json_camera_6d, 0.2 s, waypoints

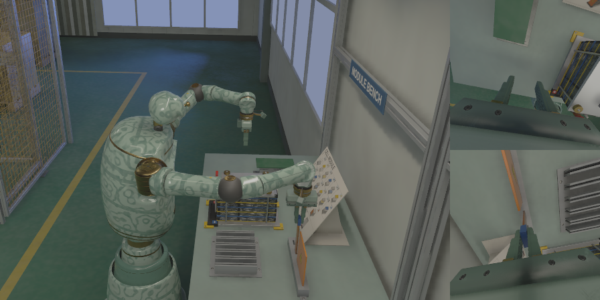R 284 267 1713, -2 90 43, -100 -3 1, 11. L 102 -45 2227, -2 90 43, -1 43 -90, 44. Base. Camera 1155, 2 -90 -43
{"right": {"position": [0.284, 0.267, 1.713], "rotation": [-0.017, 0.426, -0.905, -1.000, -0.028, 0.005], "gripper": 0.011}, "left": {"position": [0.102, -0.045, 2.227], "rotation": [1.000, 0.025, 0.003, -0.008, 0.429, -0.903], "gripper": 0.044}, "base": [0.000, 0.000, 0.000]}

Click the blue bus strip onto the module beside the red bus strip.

{"right": {"position": [0.282, 0.239, 1.702], "rotation": [-0.013, 0.426, -0.905, -1.000, -0.028, 0.001], "gripper": 0.000}, "left": {"position": [0.101, -0.045, 2.227], "rotation": [1.000, 0.024, 0.003, -0.008, 0.429, -0.903], "gripper": 0.044}, "base": [0.000, 0.000, 0.000]}
